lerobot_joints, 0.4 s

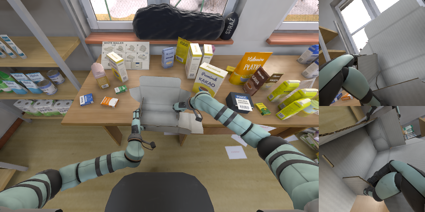R joints 39 36 -42 90 76 -60 -30, 512 -108 814, 31 -6 -95, 18 98 0, 0, tips 11 30 104, 18 38 104, 3 41 103. L joints 20 32 -66 108 -34 -87 140, 438 96 841, 74 -18 -64, -66 -31 -68, 81, tips 9 11 101, 18 -100 97, 4 -90 104. Torso joints 277. Base. Head 0 48. Camera 113 2 1397, 60 0 -80, 0 -100 0
{"right_j1.pos": 38.5, "right_j2.pos": 36.3, "right_j3.pos": -42.5, "right_j4.pos": 89.7, "right_j5.pos": 75.7, "right_j6.pos": -60.0, "right_j7.pos": -29.7, "right_grip.pos": 0, "right_thumb_x.pos": 10.7, "right_thumb_y.pos": 30.0, "right_thumb_z.pos": 103.7, "right_index_x.pos": 17.6, "right_index_y.pos": 37.9, "right_index_z.pos": 103.9, "right_middle_x.pos": 3.4, "right_middle_y.pos": 40.9, "right_middle_z.pos": 103.1, "left_j1.pos": 20.4, "left_j2.pos": 31.8, "left_j3.pos": -65.6, "left_j4.pos": 108.1, "left_j5.pos": -33.8, "left_j6.pos": -86.6, "left_j7.pos": 139.6, "left_grip.pos": 100, "left_thumb_x.pos": 9.2, "left_thumb_y.pos": 11.3, "left_thumb_z.pos": 101.3, "left_index_x.pos": 17.8, "left_index_y.pos": -100.3, "left_index_z.pos": 96.7, "left_middle_x.pos": 3.5, "left_middle_y.pos": -89.7, "left_middle_z.pos": 104.1, "t1.pos": 277.3, "forward.pos": 0.0, "left.pos": 0.0, "turn_left.pos": 0.0, "pan.pos": 0.1, "tilt.pos": 48.1}

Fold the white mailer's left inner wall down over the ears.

{"right_j1.pos": 38.6, "right_j2.pos": 35.8, "right_j3.pos": -42.6, "right_j4.pos": 87.9, "right_j5.pos": 76.6, "right_j6.pos": -59.6, "right_j7.pos": -31.1, "right_grip.pos": 0, "right_thumb_x.pos": 18.5, "right_thumb_y.pos": 65.8, "right_thumb_z.pos": 82.6, "right_index_x.pos": 13.5, "right_index_y.pos": 14.8, "right_index_z.pos": 88.0, "right_middle_x.pos": 4.4, "right_middle_y.pos": 30.8, "right_middle_z.pos": 98.0, "left_j1.pos": 23.1, "left_j2.pos": 29.0, "left_j3.pos": -68.4, "left_j4.pos": 105.1, "left_j5.pos": -31.6, "left_j6.pos": -90.8, "left_j7.pos": 145.5, "left_grip.pos": 100, "left_thumb_x.pos": 13.4, "left_thumb_y.pos": 8.6, "left_thumb_z.pos": 102.3, "left_index_x.pos": 18.0, "left_index_y.pos": -100.0, "left_index_z.pos": 96.9, "left_middle_x.pos": 3.5, "left_middle_y.pos": -89.4, "left_middle_z.pos": 104.1, "t1.pos": 276.2, "forward.pos": 0.1, "left.pos": 0.0, "turn_left.pos": 0.0, "pan.pos": 0.2, "tilt.pos": 48.1}
